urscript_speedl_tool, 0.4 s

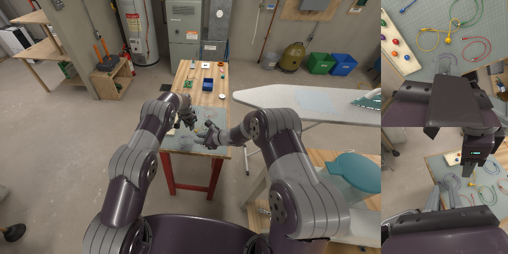R 38 654 496, -65 62 44, 40 -22 89, 24. L -5 702 617, 13 98 16, 74 1 -67, 24. Camera 792, 0 75 66, 100 0 0

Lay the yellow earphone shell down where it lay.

speedl(in_tool([0.000, 0.000, 0.000, 0.00, 0.00, 0.00]), a=5) # right
rq_move(191) # right
speedl(in_tool([-0.050, -0.008, -0.042, 0.00, 0.00, 0.00]), a=5) # left
rq_move(189) # left
